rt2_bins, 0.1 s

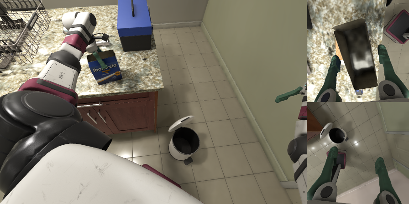R 586 -301 1134, 11 -9 -99, -13 -99 8, 100. L 468 553 1064, 17 -14 -98, -64 -77 0, 100. Camera 109 34 1577, 44 25 -86, 50 -87 0

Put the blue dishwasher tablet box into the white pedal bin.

0 128 128 128 128 128 128 0 128 128 128 128 128 128 0
